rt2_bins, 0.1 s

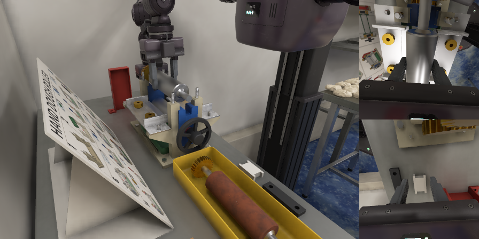R 396 -239 65, 0 1 -100, 100 -1 0, 44. L 438 -42 179, 0 8 -100, -100 0 0, 49. Base. Camera 696 526 391, -42 -78 -47, -88 48 -1

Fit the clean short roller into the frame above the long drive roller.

0 128 128 128 128 128 128 154 128 128 126 128 128 128 169 128 128 128
